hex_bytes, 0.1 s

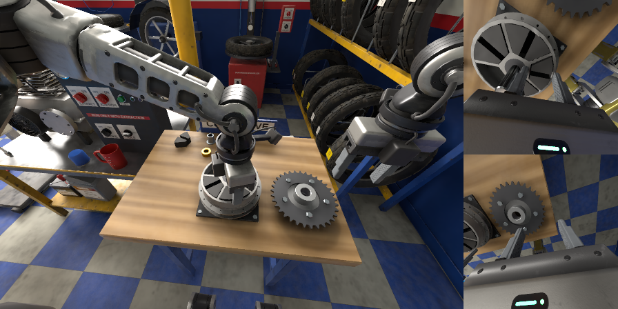R 262 276 216, 0 100 0, 99 0 -17, 66. L 6 340 220, -1 100 -1, 21 -1 -98, 48. Base. Head 6 45. Camera 427, 0 71 70, 100 0 0

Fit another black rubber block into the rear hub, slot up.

8008008008008008006638058007FB80080080084B800800800800800
